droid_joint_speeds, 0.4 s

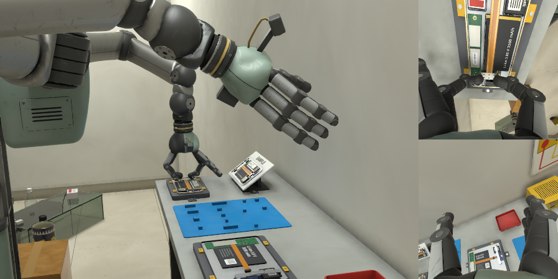R joints 75 126 -64 143 -38 -12 -131, 441 -485 1189, 86 -9 -50, -29 -90 -33, 126, tips 0 -75 145, 23 74 147, 0 74 147, -23 74 147. L joints 95 57 -115 120 -71 -8 145, 418 286 875, 0 1 -100, -99 10 0, 15, tips 0 17 129, 23 -103 129, 0 -15 131, -23 -102 129. Torso joints 760. Base. Camera 82 -1180 1298, 27 94 -20, 96 -28 -4

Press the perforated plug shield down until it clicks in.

[0.00, 0.01, 0.00, 0.00, 0.00, 0.00, 0.00, 0.00, 0.000, 0.000, 0.000, 0.000, 0.000, 0.000, 0.000, 0.000, 0.000, 0.000, 0.000, 0.000, 0.16, 0.16, 0.09, 0.38, -0.16, -0.13, 0.23, 0.69, 0.000, 0.036, 0.002, 0.000, 0.000, 0.000, 0.000, -0.036, 0.000, 0.000, 0.000, 0.000, 0.000, 0.000, 0.000, 0.000]
